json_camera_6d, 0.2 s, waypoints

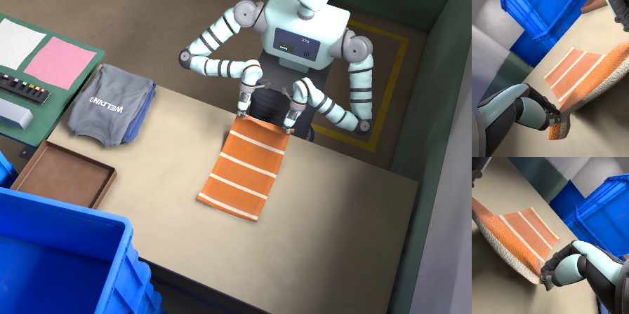R 31 -182 2043, -5 48 87, -37 80 -46, 0, tips 12 32 105, 18 41 105, 3 43 107. L 212 -114 2016, -5 48 88, 37 -80 46, 0, tips 12 -33 104, 18 -41 105, 1 -43 105. Base. Camera 2671, 5 -47 -88
{"right": {"position": [0.031, -0.182, 2.043], "rotation": [0.926, 0.352, -0.140, -0.375, 0.803, -0.464], "gripper": 0.000, "thumb": [0.012, 0.032, 0.105], "index": [0.018, 0.041, 0.105], "middle": [0.003, 0.043, 0.107]}, "left": {"position": [0.212, -0.114, 2.016], "rotation": [-0.926, -0.352, 0.138, 0.375, -0.803, 0.464], "gripper": 0.000, "thumb": [0.012, -0.033, 0.104], "index": [0.018, -0.041, 0.105], "middle": [0.001, -0.043, 0.105]}, "base": [0.000, 0.000, 0.000]}

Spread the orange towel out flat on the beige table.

{"right": {"position": [0.032, -0.184, 2.050], "rotation": [0.926, 0.353, -0.136, -0.375, 0.806, -0.457], "gripper": 0.000, "thumb": [0.017, 0.064, 0.088], "index": [0.016, 0.024, 0.096], "middle": [0.005, 0.029, 0.099]}, "left": {"position": [0.215, -0.116, 2.023], "rotation": [-0.926, -0.352, 0.138, 0.374, -0.806, 0.458], "gripper": 0.000, "thumb": [0.017, -0.062, 0.089], "index": [0.015, -0.021, 0.094], "middle": [0.004, -0.034, 0.100]}, "base": [0.000, 0.000, 0.000]}
